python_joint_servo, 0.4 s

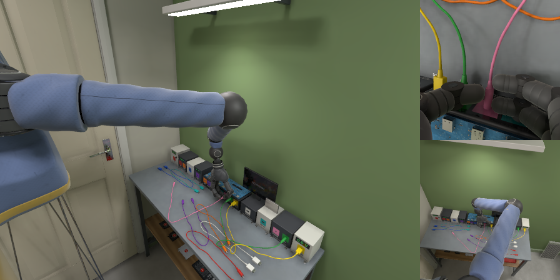R joints 84 31 -120 81 -71 -7 57, 788 -332 44, -6 -27 -96, 8 96 -27, 8, tips 0 -18 159, 15 12 161, -15 13 160. Torso joints 891. Base. Camera 36 -882 814, 69 60 -41, 66 -75 1
arm.servo_j([1.471, 0.537, -2.097, 1.415, -1.242, -0.122, 1.002])
arm.gripper.move(0.008)
arm.move_thumb(0.000, -0.018, 0.159)
arm.move_index(0.015, 0.012, 0.161)
arm.move_middle(-0.015, 0.013, 0.160)
torso.move(0.891)
base.move(0.000, 0.000, 0.000)

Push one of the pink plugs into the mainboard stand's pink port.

arm.servo_j([1.471, 0.536, -2.097, 1.414, -1.243, -0.121, 1.002])
arm.gripper.move(0.014)
arm.move_thumb(0.000, -0.019, 0.159)
arm.move_index(0.015, 0.017, 0.160)
arm.move_middle(-0.015, 0.020, 0.159)
